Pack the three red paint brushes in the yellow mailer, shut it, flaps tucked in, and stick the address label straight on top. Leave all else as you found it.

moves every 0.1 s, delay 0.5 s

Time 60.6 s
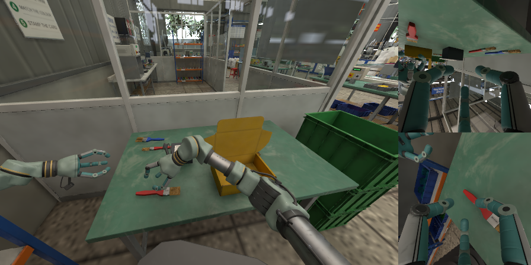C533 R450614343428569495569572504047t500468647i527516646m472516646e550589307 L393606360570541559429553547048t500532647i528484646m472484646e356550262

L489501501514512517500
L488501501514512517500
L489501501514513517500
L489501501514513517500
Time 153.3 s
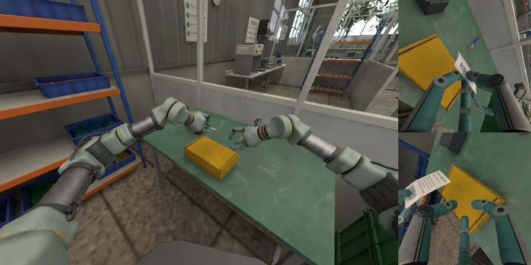C533 R540594381447567552548574453032t500476646i521512647m479512646e609568292 L508580391555562556543421545000t500512645i506500646m495500646e416567329

hold
hold
hold
L500504499
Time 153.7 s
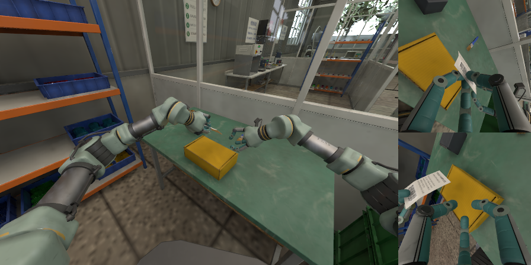C533 R540594381447567552548574453032t500476646i521512647m479512646e609568292 L508579391555562556543421544000t500512645i506500646m495500646e416567330

L500511499
L500525499
L500537500
L501545499
R499499499 L501545499
R496503502 L500539499
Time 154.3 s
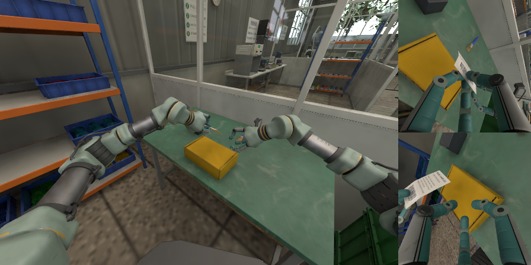C533 R540594381447567552548574453032t500476646i521512647m479512646e609568292 L508580391555562556543421544000t500512645i506500646m495500646e416567329

R492509506 L499533498500500501500
R484518514 L497527496499500502500
R475525522 L496524494497500503500
R466526527 L494522493496500503500
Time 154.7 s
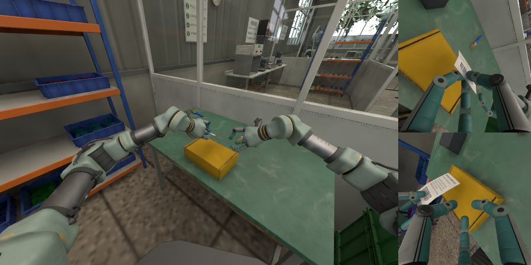C533 R540594381447567552548574453032t500476646i521512647m479512646e609568292 L508590391555562556543421544000t500512645i506500646m495500646e415573328

R460523529 L494521493496500503500
R458519528 L494520493497500504500
R459517526 L495518494497500504500
R467518521 L496514495497500503500
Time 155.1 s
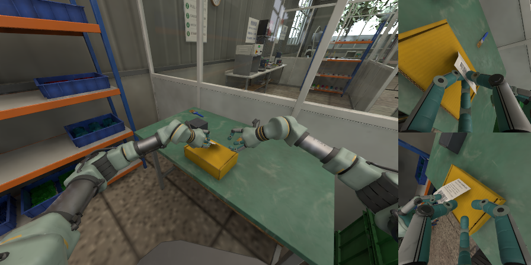C533 R538597383447567552548574453032t500476646i521512647m479512646e607569293 L508602391555562556544422544000t500512645i506500646m495500646e415581326

R476519515 L498510496
R486517510 L499505497
R492515505
R496510502 L500499498500500501500
